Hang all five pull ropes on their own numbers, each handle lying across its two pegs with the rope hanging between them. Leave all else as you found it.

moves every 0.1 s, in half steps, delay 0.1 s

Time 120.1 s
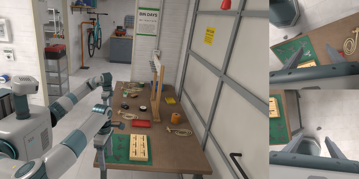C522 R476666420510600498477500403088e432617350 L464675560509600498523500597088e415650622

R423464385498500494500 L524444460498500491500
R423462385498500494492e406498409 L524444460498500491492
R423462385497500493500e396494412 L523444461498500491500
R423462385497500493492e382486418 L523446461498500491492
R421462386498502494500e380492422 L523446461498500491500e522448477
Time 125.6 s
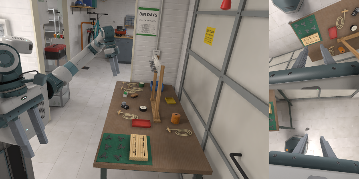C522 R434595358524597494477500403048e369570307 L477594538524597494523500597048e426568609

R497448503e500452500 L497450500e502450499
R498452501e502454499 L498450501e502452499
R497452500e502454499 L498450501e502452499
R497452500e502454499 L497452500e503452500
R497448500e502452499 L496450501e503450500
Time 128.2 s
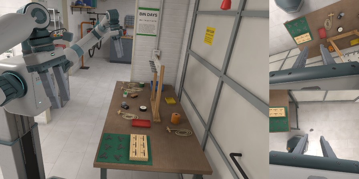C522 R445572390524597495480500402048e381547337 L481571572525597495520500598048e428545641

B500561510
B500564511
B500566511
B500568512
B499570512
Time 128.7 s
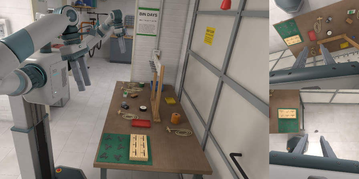C522 R454572424524597496484500401048e394547372 L484571606525597496516500599048e428545677

B499571512
B500572512
B500572513
B500572513
B500572512
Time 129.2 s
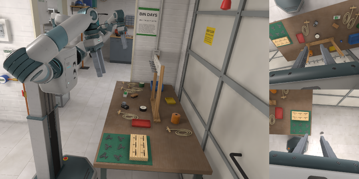C522 R465571472524597497489500401048e407547412 L486571655525597497511500599048e427545719

B500571511
B499569512
B499566512
B500564511
R497500497502500499500 B500561510
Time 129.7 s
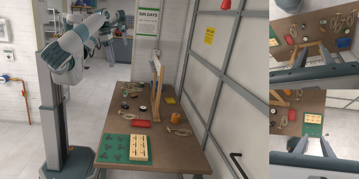C522 R473571511524597498493500400048e418547453 L486571696525597498507500600048e423545760

B500557510
R497500497 B500553509
B500550508
B500546507
B500540507
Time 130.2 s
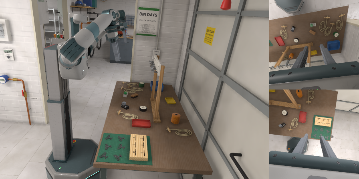C522 R479572550525597499497500400048e425547485 L484571735525597499503500600048e420545793

B500535506
B500530505
B500525504
B500519504
B500513503
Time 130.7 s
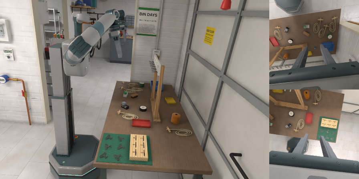C522 R481571571525597500499500400048e428547505 L482571756525597500501500600048e417545813

B500507501
hold
hold
hold
hold
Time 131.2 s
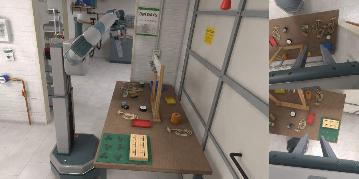C522 R481572574525597500500500400048e429547509 L482571760525597500500500600048e416545817

hold
hold
hold
hold
hold
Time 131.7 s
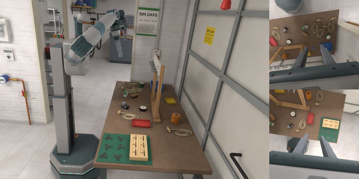C522 R481571575525597500500500400048e429547509 L482571760525597500500500600048e416545817

hold
hold
L498500504
L498504507
L499506511
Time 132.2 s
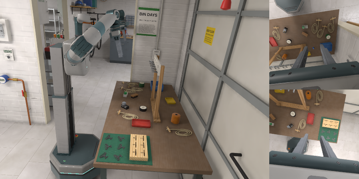C522 R481572574525597500500500400048e429547509 L482571760525597500500500600048e416545817

L500508513503500500500e491498502
L501510517e488498502
L501512520e485500504
L500516523503502500500e487506506
L503518526e484504505
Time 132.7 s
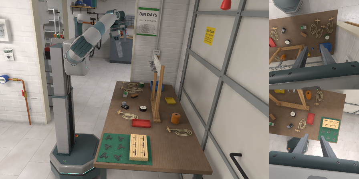C522 R481572574525597500500500400048e429547509 L483574763525597501500499600048e414546817

L503522529503502500500e482506507
L504524533503502500500e479506506
L500528536e478510508
L500530538503504500500e476514509
L501534540503504500500e478516510
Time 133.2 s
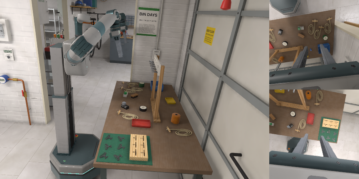C522 R481572574525597500500500400048e429547509 L484579770524597502502497600048e410548819

L501538543504504502500e478516510
L500544544504506502500e475518510
L500548544504506502500e475520510
L500550544504508502500e478524510
L498554545504508502500e473524511
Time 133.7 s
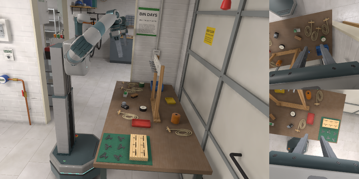C522 R481572574525597500500500400048e429547509 L485588779523597504506495600048e404552822

L497560544503510503500e473526511
L495564542503510503500e473528511
L496568539503512503500e479536512
L495572538503514503500e480536511
L495578535501514504500e482536509
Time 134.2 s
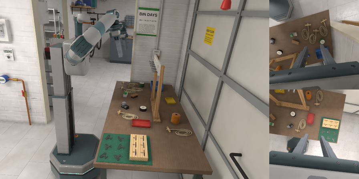C522 R481571574525597500500500400048e429547509 L485602788521598503514494599048e399559824

L495580532501516504500e482536509
L494584528501518504500e486538508
L495586522501520504500e491538508
L494590515501522504500e491540508
L493592511501524504500e497540505
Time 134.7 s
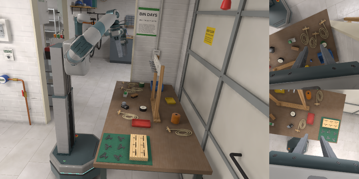C522 R481571575525597500500500400048e429547509 L484620794518598501527494596048e395568826

L494594505501526504500e501542504
L493594498501526504500e504546505
L492594493501528504500e508548504
L494594487501530504500e512554506
L496594483501532504500e515552503
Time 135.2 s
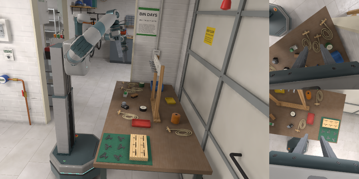C522 R481571575525597500500500400048e429547509 L484640795514599498545495589048e395576827

L497592477501534504500e518550501
L496590473501534504500
L496586470500536503500
L495582468501536502500e523544500
L495580465501538502500e524538498
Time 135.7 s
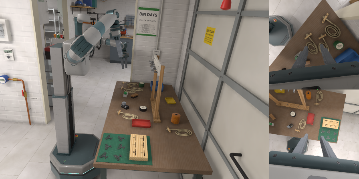C522 R481571575525597500500500400048e429547509 L483660790510599495566497575048e398586828

Re500498500 L494576464503538503500e530530496
L494574461503538503500e533530496
L494570461503538503500e535528495
L493568459501540502500e532524495
L491562463503538500500e533516494
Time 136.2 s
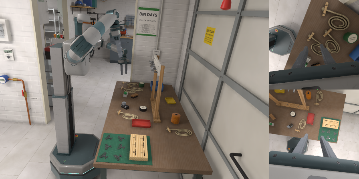C522 R481572574525597500500500400048e429547509 L483676782506600494584498554048e404593827

L490558465503538500500e535514492
L489552468504536502500e533514494
L489548470504536502500e531516493
L490544472504534502500e529512495
L490542475503532500500e531506493
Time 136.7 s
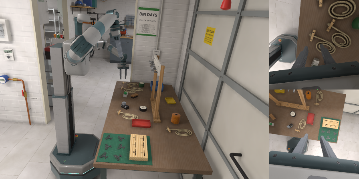C522 R481571574525597500500500400048e429547509 L481687776504600495595498532048e410596825

L487538477503532500500e529506492
L488534482503530500500e528502493
L486530483504528502500e528502493
L490528485504526502500e528504493
L490524488504526502500e523504494
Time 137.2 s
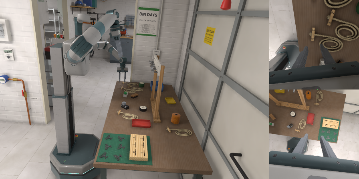C522 R481571574525597500500500400048e429547509 L479696771502600497600498507048e416597824

L490522490503524500500e521502494
L491518492503520500500e519498495
L489516493503518500500e519496495
L491514495501516502500e519494495
L492512496501514502500
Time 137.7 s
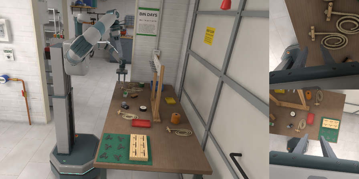C522 R481572574525597500500500400048e429547509 L477701769501600499600499491048e420597823

L493508498501512502500
L495506497503510500500
L496504498
L496502498
L496500498500502500500
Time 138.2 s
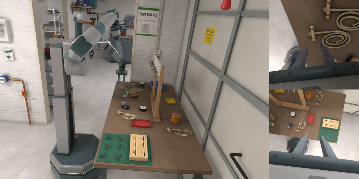C522 R481571574525597500500500400048e429547509 L476703769500600500599500484048e422597822

hold
hold
hold
L502532522
L506564539e512510496
L505582542e517520492
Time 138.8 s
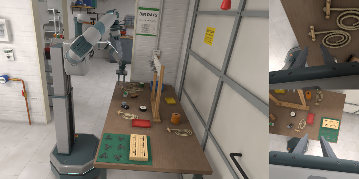C522 R481572574525597500500500400048e429547509 L476704770500600500599500483048e422597822

L505576529e521520491
L500560516
L498544507
L498524501
L497512500
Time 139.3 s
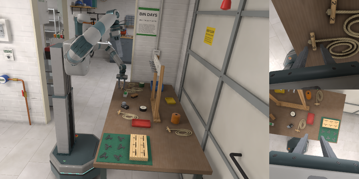C522 R481572575525597500500500400048e429547509 L477719775500600500599500483048e425601821

hold
hold
hold
L499498498500500500460
L499498498500500500460
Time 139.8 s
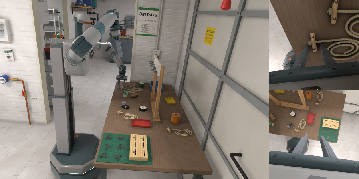C522 R481571574525597500500500400048e429547509 L477721775500600500599500483048e426602820

L499498498500500500463
hold
hold
hold
L499452498
L499404498
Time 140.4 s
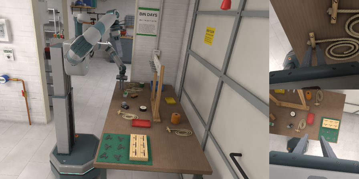C522 R481572574525597500500500400048e429547509 L477721775500600500599500483015e426602820

L502368496
L502360493500498500500
L505358491
L510358490
L511358488501498502500
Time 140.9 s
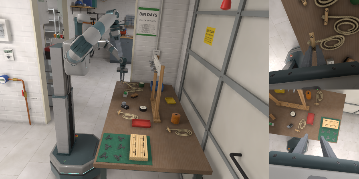C522 R481571574525597500500500400048e429547509 L478694774501600500599499484015e418594824

L510358487
L510358487500496500500
Re504500502 L510356487e503464500
L510356487
L510356487500498503500
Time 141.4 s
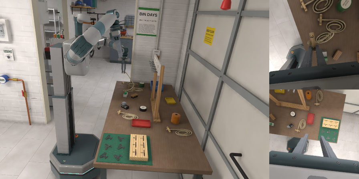C522 R481571575525597500500500400048e429547509 L481664772501600500599499486015e415588825

L510358487500498503500
L510358487500496503500
L511358488
L510356487
L510356487500498500500e543454483
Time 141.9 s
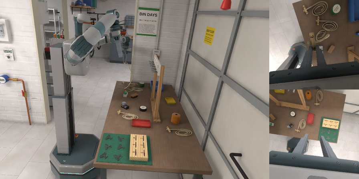C522 R481572574525597500500500400048e429547509 L483638770500600500599500488015e418581824

L510358487500496500500e543446480
L510358487
L510358487
L510358484500498500500e546432471
L512362477e539412466
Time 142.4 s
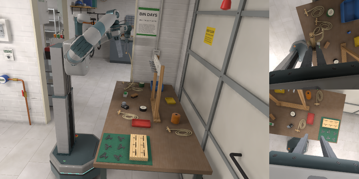C522 R481572574525597500500500400048e429547509 L487605767500600500599500490015e427570820

L514366460500496500500e534390457
L516374443e533378448
L520392420502496499500e531372436
L524414399502496499500e531368426
L527440381e536382420
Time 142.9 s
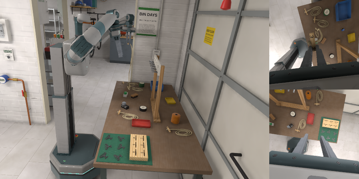C522 R481572575525597500500500400048e429547509 L491579756500600500600500492015e434549811

L528462372500496500500e546404417
L527482365e559430417
L528494362499498498500e565446414
L528502362499498498500e568454412
L526504363e567460408
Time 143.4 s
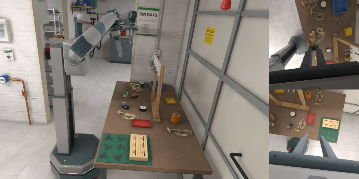C522 R481572574525597500500500400048e429547509 L497573728500600501600500494015e444528794

L525502362499498498500e567464402
L525502362499498498500e565468396
L526502361499496498500e561472391
L528502362e558474387
L528502362e555480384
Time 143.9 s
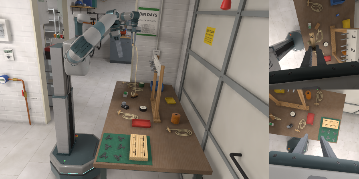C522 R481572574525597500500500400048e429547509 L503573699500600501600500496015e457520772

L526504363497498500500e553486380
L527504365e551496379
L530508368499498498500e554508379
L539518376499498498500e554518382
L548528387e550528387
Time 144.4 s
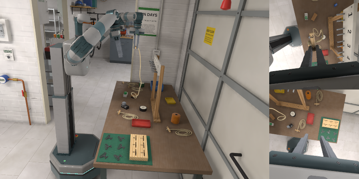C522 R481572574525597500500500400048e429547509 L509575670499600501600501497015e468517747

L561546410499498498500e548538400
L571558432e545546415
L575570460
L575572481
L553552496
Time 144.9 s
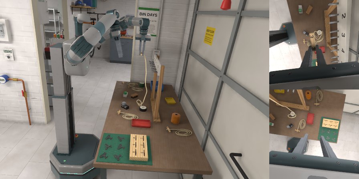C522 R481572574525597500500500400048e429547509 L523586653499600501600501498015e478524726

hold
hold
L498500504
hold
hold
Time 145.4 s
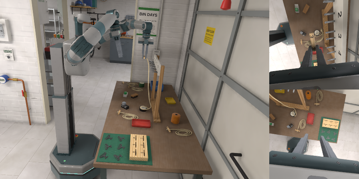C522 R481572574525597500500500400048e429547509 L528591652500600500600500498015e481529723

hold
hold
L498498507
L498498507
hold
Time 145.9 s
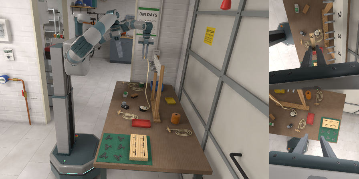C522 R481572574525597500500501400048e429547509 L529591653500600500600500498015e481529724

hold
hold
hold
hold
hold
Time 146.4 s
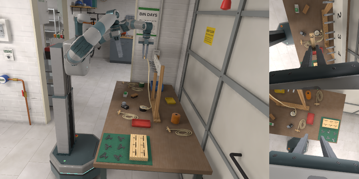C522 R481572574525597500500500400048e429547509 L529591653500600500600500498015e481530724

hold
hold
hold
hold
hold
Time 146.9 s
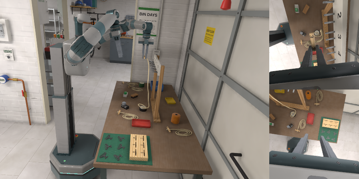C522 R481572574525597500500500400048e429547509 L529591653500600500600500498015e481530724

hold
hold
hold
hold
hold
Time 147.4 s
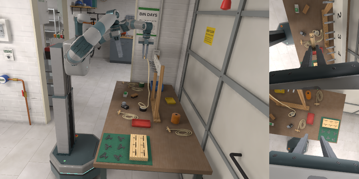C522 R481572574525597500500500400048e429547509 L529591653500600500600500498015e481530724

hold
hold
hold
hold
hold
